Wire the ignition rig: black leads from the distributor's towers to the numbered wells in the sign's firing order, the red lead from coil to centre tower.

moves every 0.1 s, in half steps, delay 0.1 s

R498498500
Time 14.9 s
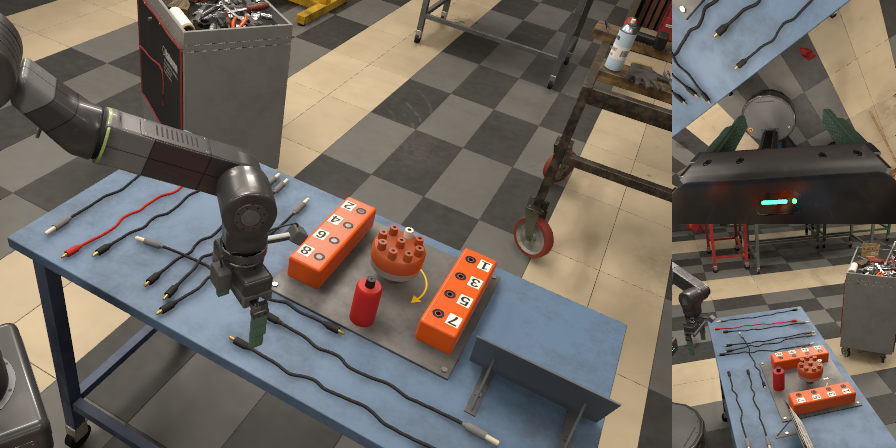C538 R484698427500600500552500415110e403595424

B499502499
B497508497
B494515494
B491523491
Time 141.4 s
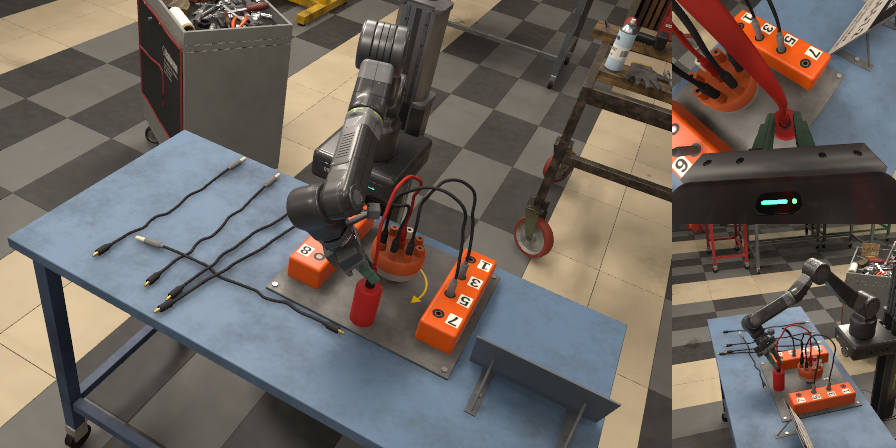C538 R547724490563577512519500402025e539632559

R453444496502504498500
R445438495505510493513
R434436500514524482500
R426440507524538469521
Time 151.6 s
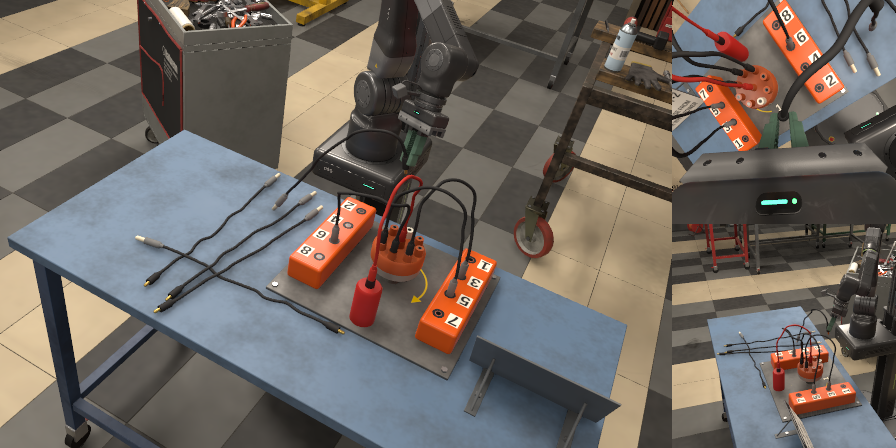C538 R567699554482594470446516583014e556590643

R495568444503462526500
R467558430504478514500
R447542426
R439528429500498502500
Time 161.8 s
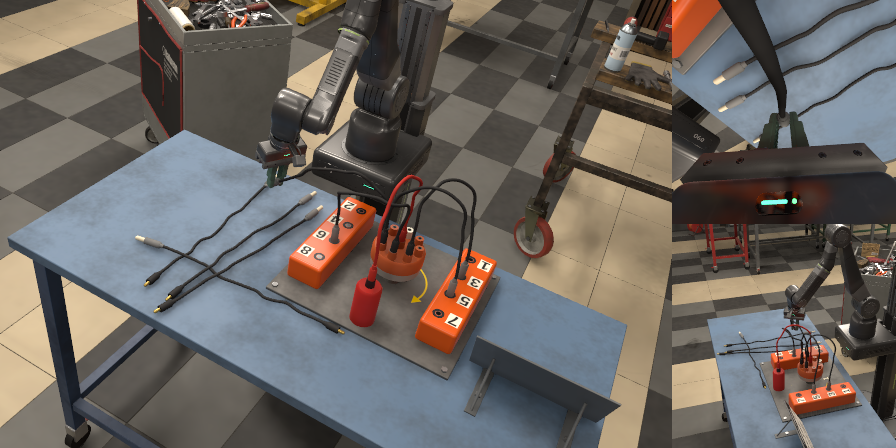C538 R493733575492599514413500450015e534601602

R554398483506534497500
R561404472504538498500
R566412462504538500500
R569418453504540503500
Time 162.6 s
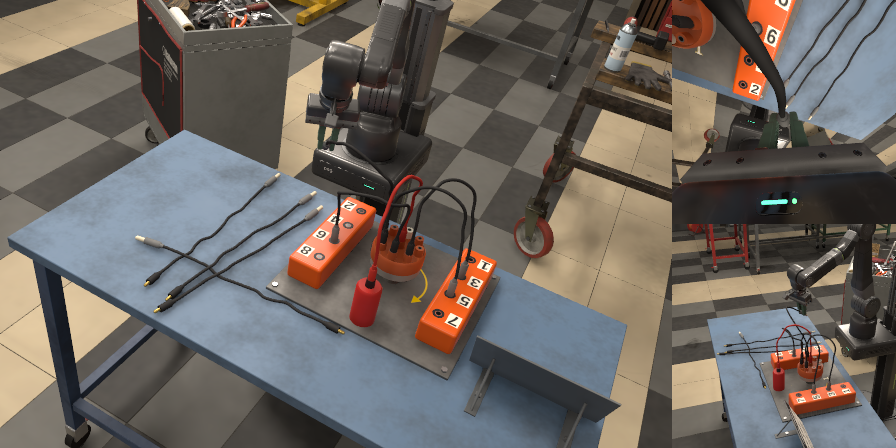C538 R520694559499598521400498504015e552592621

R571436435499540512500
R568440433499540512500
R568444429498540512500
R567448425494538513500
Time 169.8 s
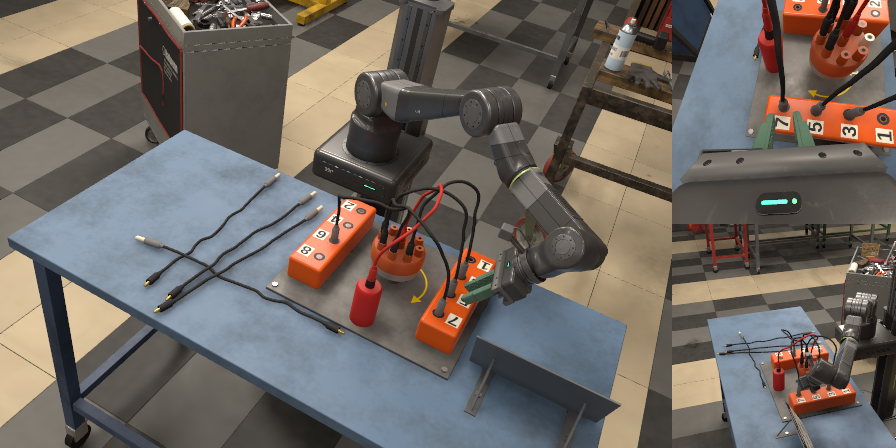C538 R594719480443580521529495596029e601655554

R482390530510478469500
R471396544512476468500
R466402553512476468500
R463408559510476469500
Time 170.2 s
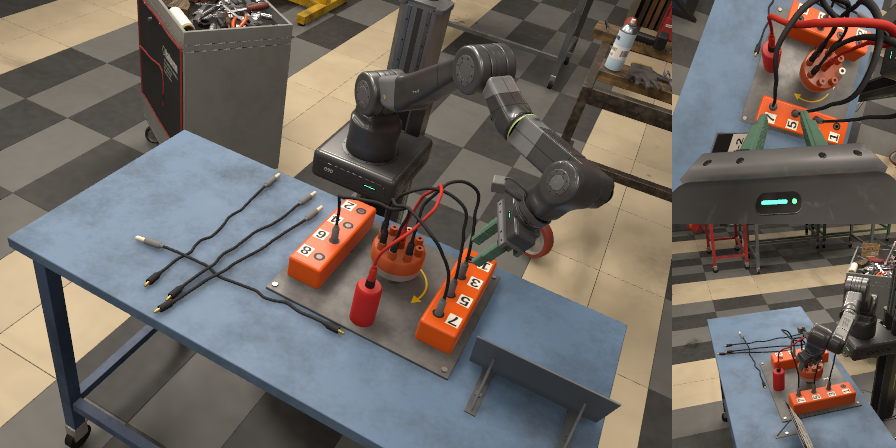C538 R591695485460590520511483598046e592634563

R461416563508476471500
R458428568508476471500
R455442572510476470500
R447458575511476472500
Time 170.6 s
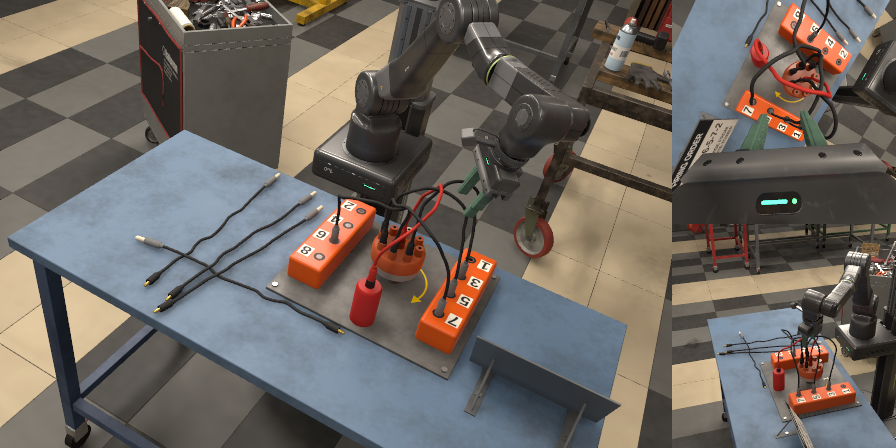C538 R583677499478595521487476596046e580615577

R441474574511476474500
R439494574511476474500
R437510574511476474500
R435522575511478474500
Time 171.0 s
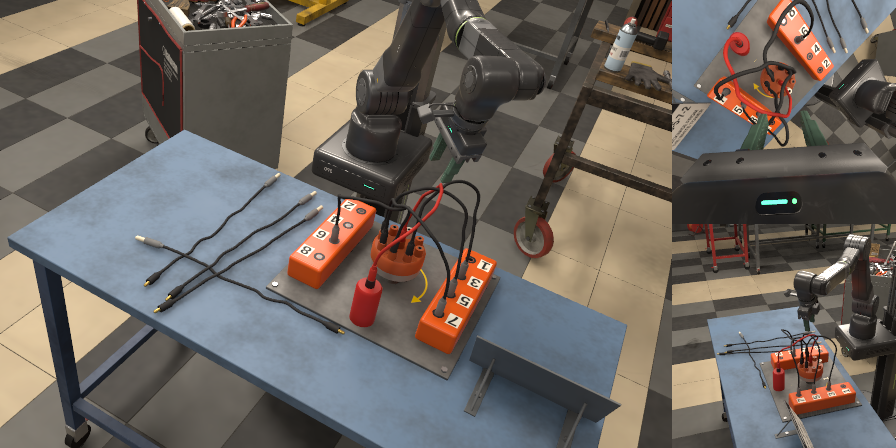C538 R570671514494596526464473589046e569604591

R433532575511480474500
R435544575511482474500
R435554577511484476500
R437560576509486477500
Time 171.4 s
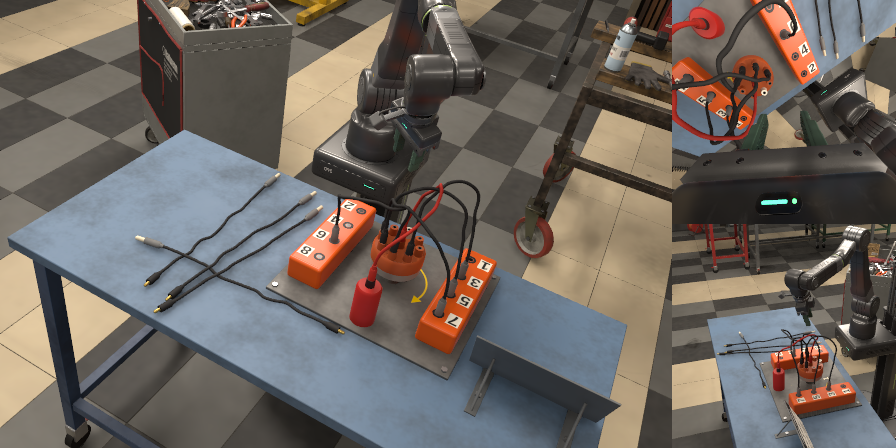C538 R556679530508594534445475580046e560599599

R439566576507486477500
R441570574507486477500
R442574570507486477500
R444580565505488479500
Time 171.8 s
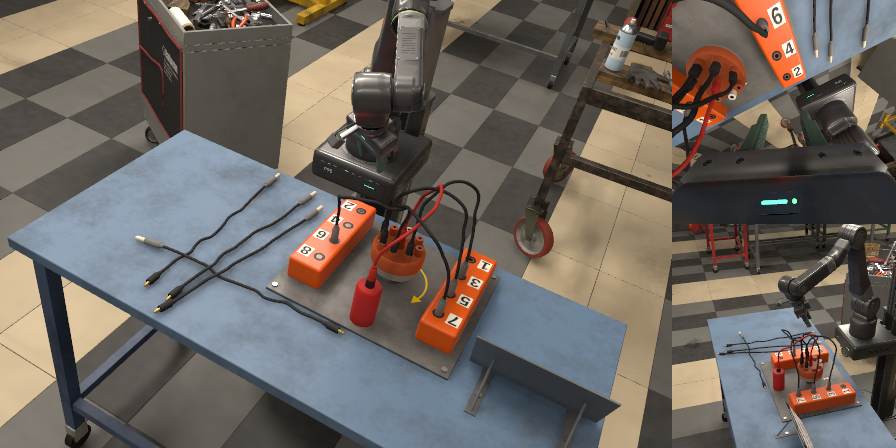C538 R542694547521589542433482572046e553598601

R445584563504488481500
R445588559504488483500
R446590555504488485500
R450592555502488486500
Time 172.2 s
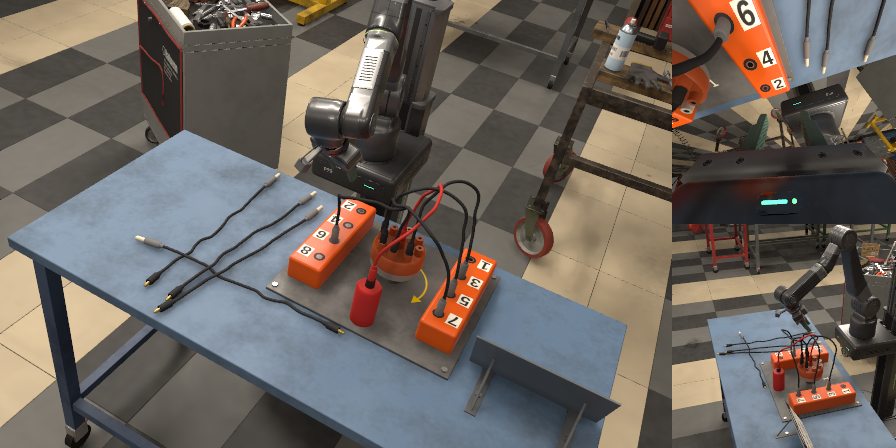C538 R530712560530583547425490565046e544602594

R457592556502488488500
R466590553503490490500
R477582545501492490500
R486568532499496494500
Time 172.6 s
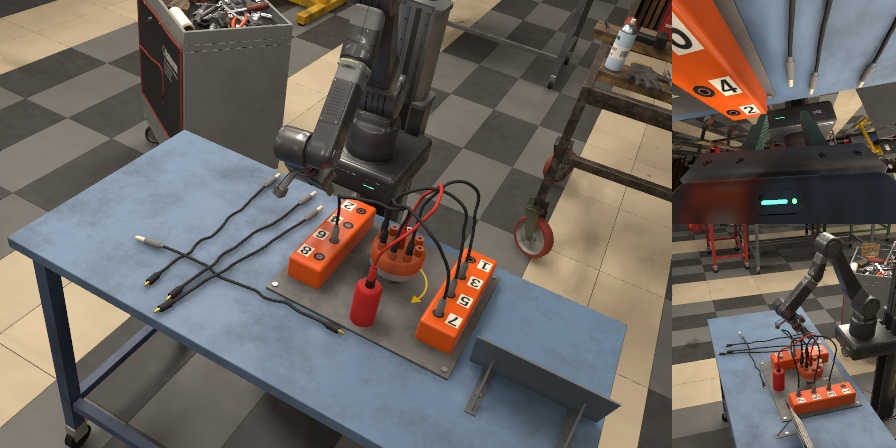C538 R520733572535578552419497558046e533611583

R494550519500498498500
R499526508
hold
hold
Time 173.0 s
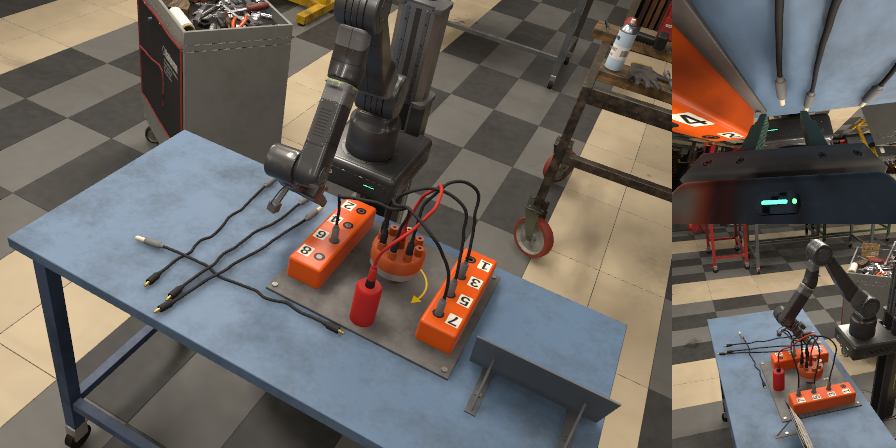C538 R518744576536577553418500557046e528618576

hold
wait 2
R502500500
hold
R502500500
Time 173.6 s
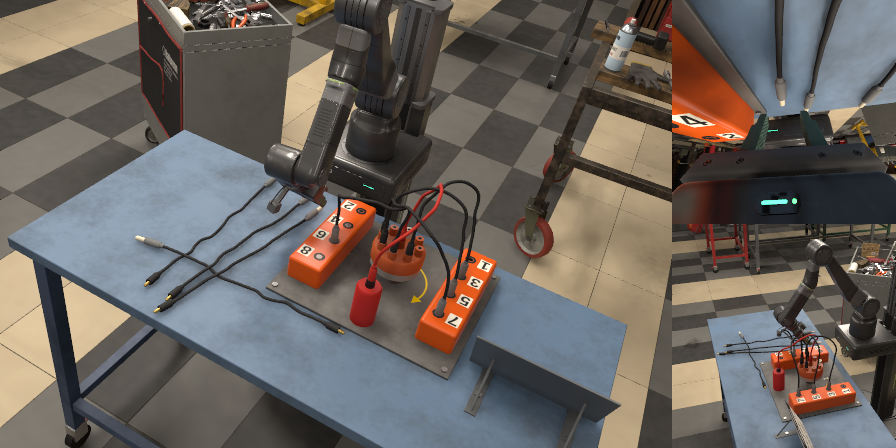C538 R518744576536577553418500557046e528618576

hold
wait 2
R500516502500502500491
R500534502500502500482
R500540502
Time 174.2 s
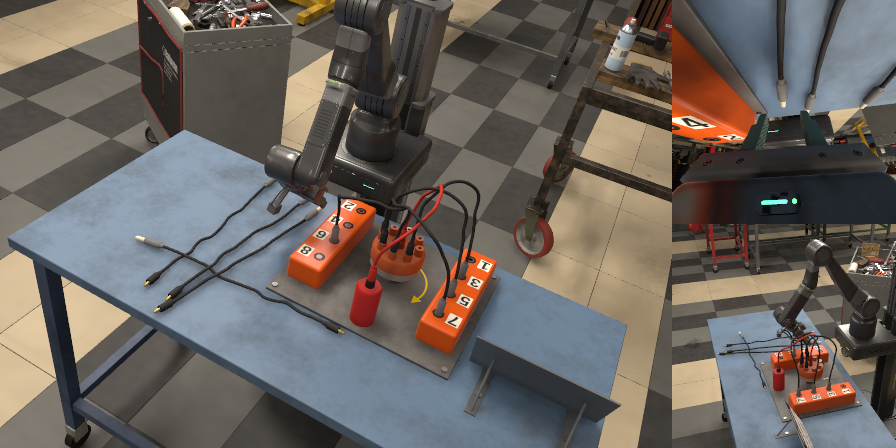C538 R518746576536577553418500557046e527619575

R502538502500502500500
R502530502
R500520502
R500510500
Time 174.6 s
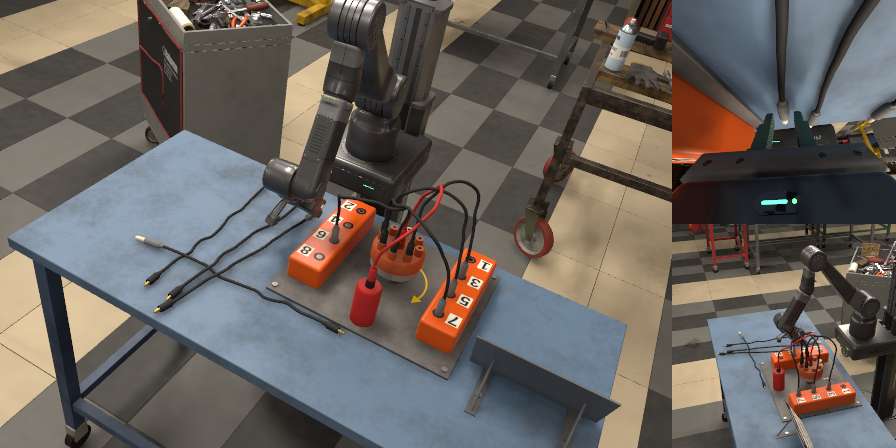C538 R518754576537576553419500558028e525624570

R500504500498500500472
hold
R500500502500500500500
hold
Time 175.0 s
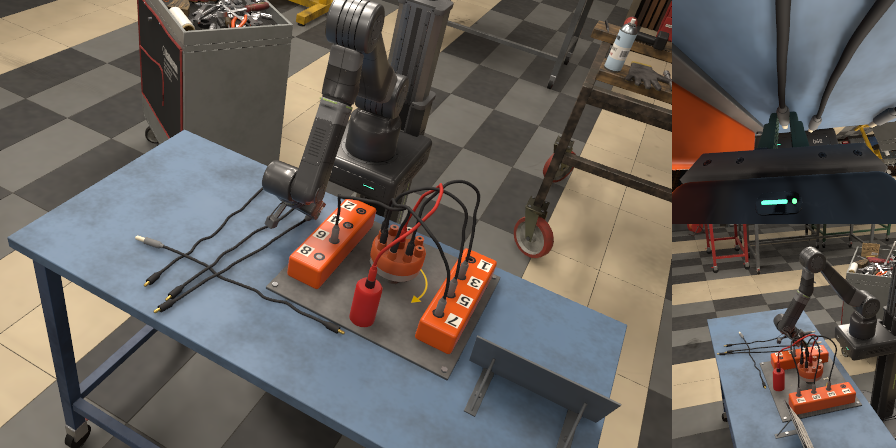C538 R518756576537577552419500558015e525625569

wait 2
R500474502
R498442502
R493414505
R485396508
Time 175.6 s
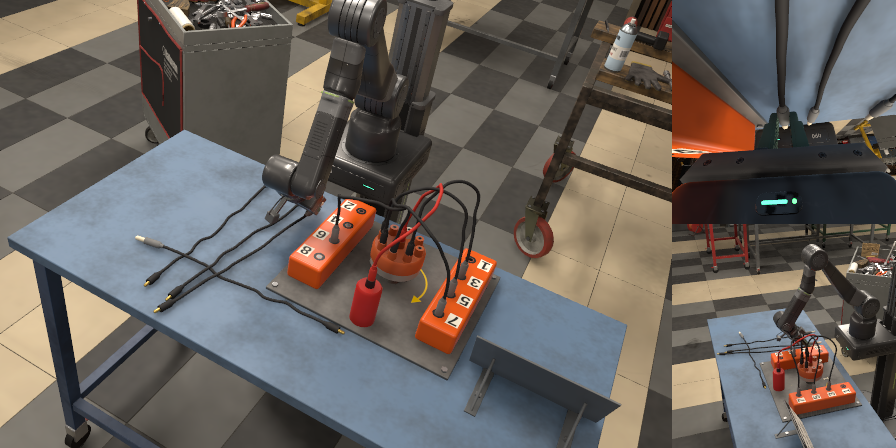C538 R518750576537577552419500558015e526621573

R467390514498504500500
R452392518498506502500
R442394521497508504500
R436398522495512509500
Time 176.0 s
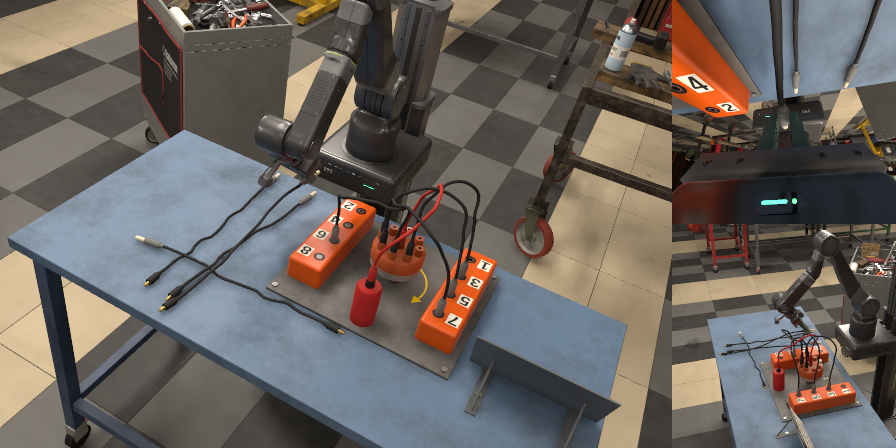C538 R511727578538578550420500560015e529608590

R432404521494522517500
R428408519491530525500
R426410517490534531500
R426412519488538534500
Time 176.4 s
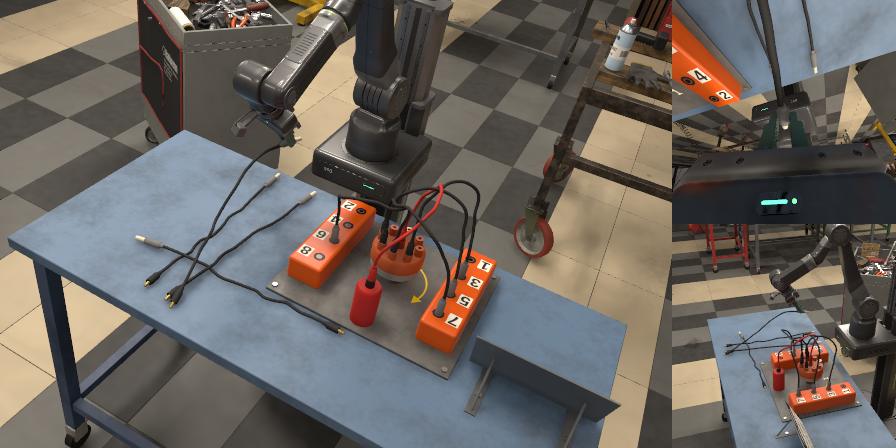C538 R496705582535585540431495572015e531599607

R428414521488542534500
R430412523486544534500
R437412526486546536500
R449412526489548538500
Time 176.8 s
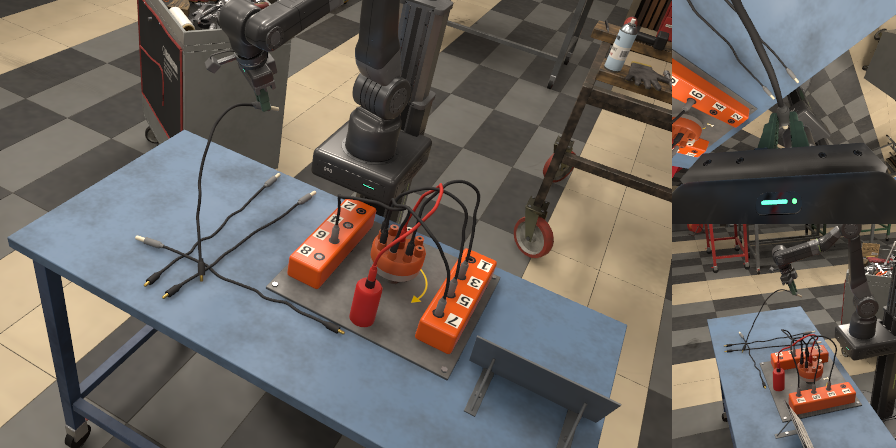C538 R479686586522595522459489591015e537594622

R466416520491550539500
R487426508491552541500
R518452486491550539500
R546480464493546537500
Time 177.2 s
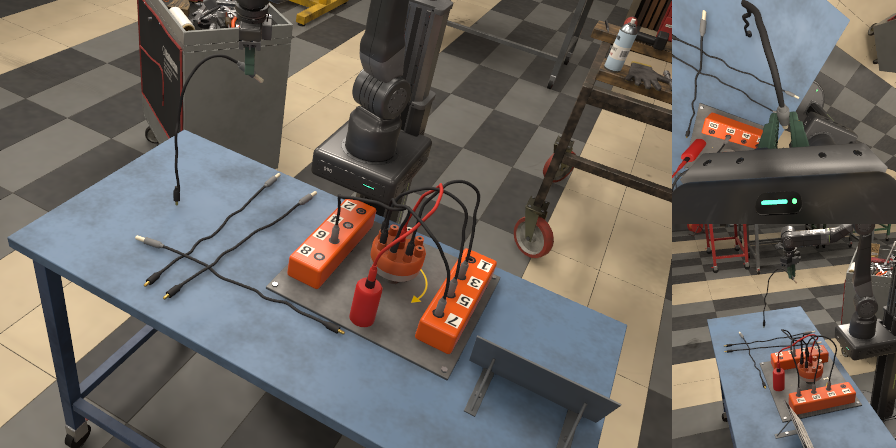C538 R471668590498600509500491600015e548591634

R566508449494536531500
R581530442495524525500
R588544445495516521500
R590548449492510519500
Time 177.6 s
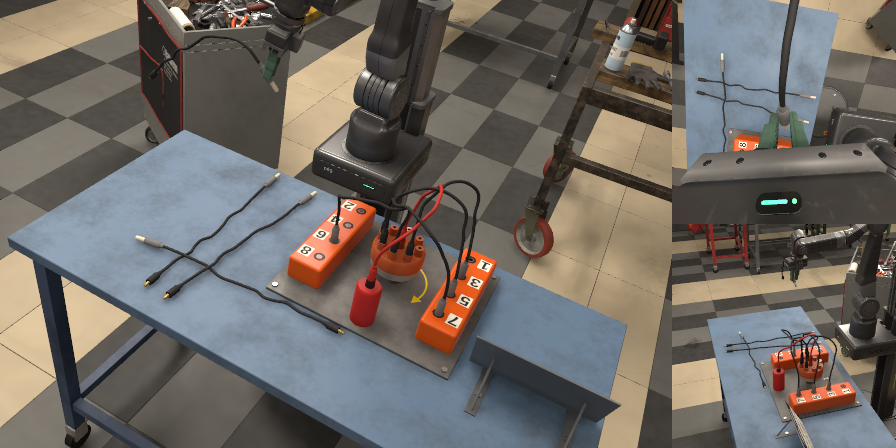C538 R485668580477597508528499596015e557590643

R593552454490504519500
R594554460492500519500
R594554462494494519500
R592558462496486519500
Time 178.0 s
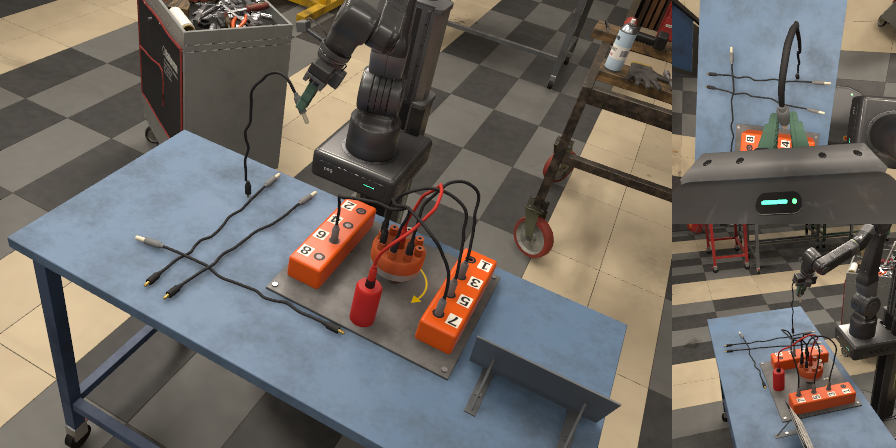C538 R505679570462592504532509594015e557590647

R588562461501478522500
R583564457507470525500
R577570456512464531500
R569576457514462533500
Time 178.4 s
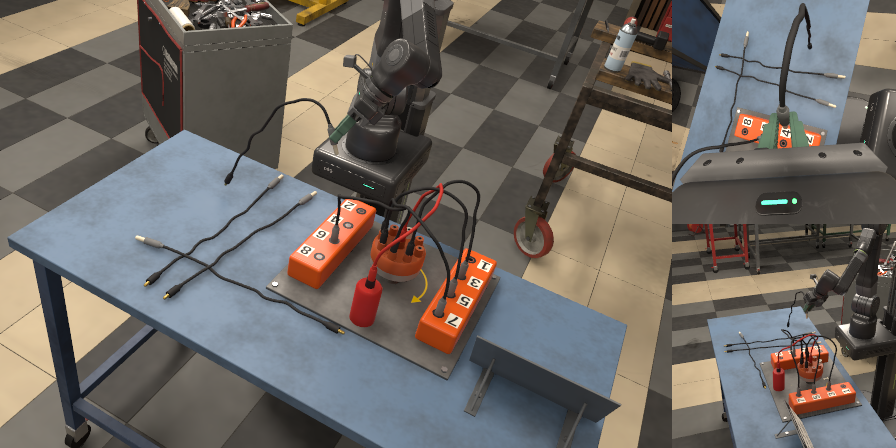C538 R525692561446584497514513598015e557590638

R561584458512462533500
R550590462510464531500
R530594468509470525500
R509594477506478517500
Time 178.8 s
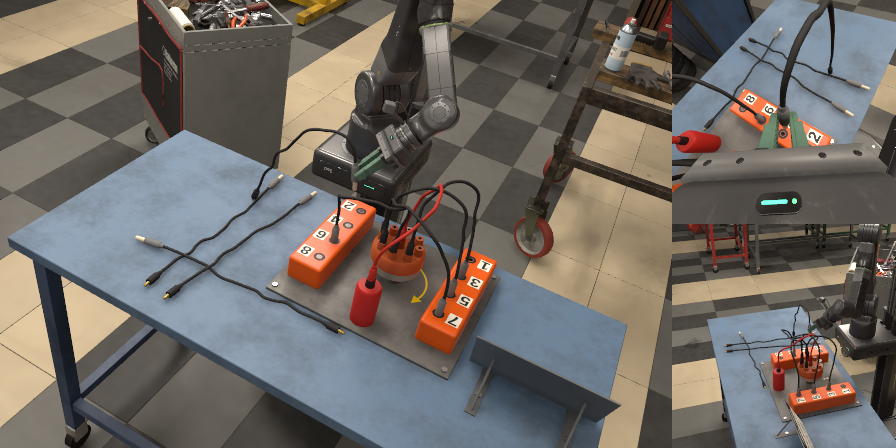C538 R539710552429569485484505599015e569595612

R493578489505486507500
R484554498
R486528502
hold
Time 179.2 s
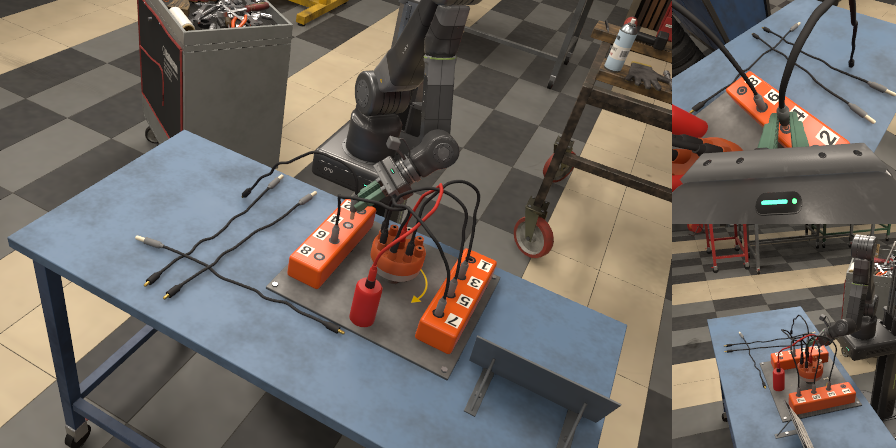C538 R539727549426564479473500596015e576605592

hold
hold
hold
hold
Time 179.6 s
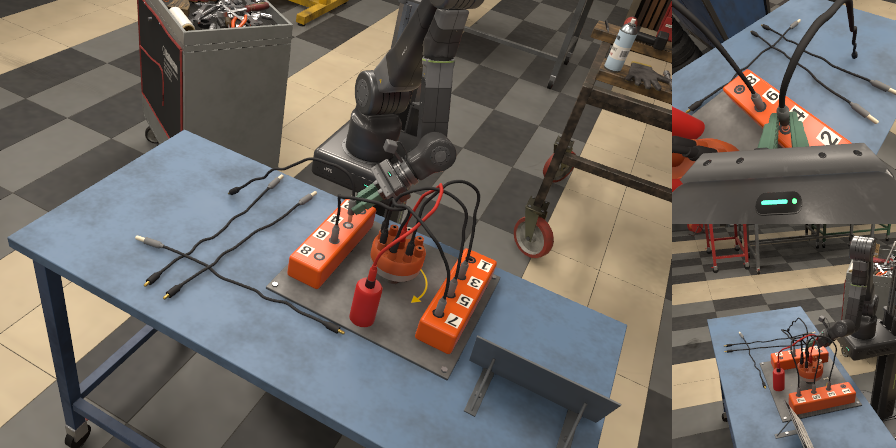C538 R538728549426564479473500596015e576605591

hold
R496498502
hold
hold
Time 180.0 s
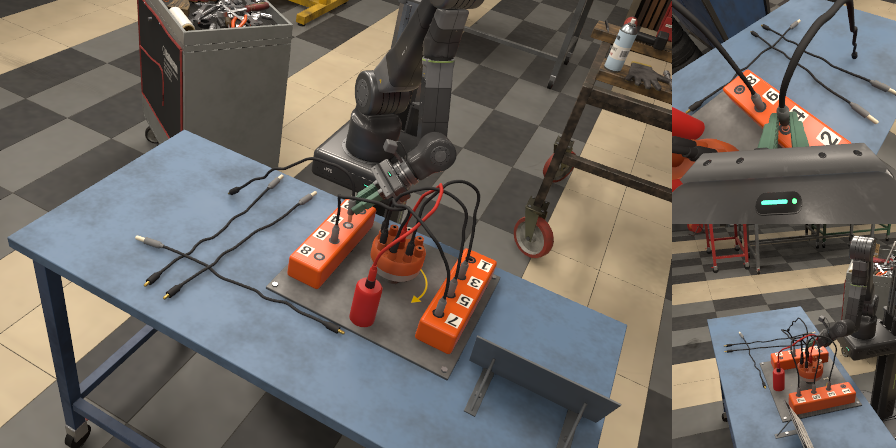C538 R538728549426564480473500596015e576605591

hold
R500504500500500502500
R500510500
R500514500
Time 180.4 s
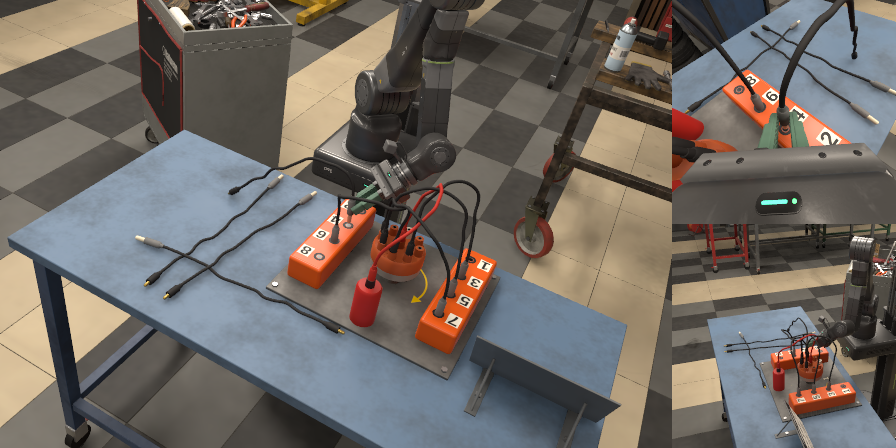C538 R538728549425563480473499596015e576606590

R498514502
R498514502
R498514502
R498510502
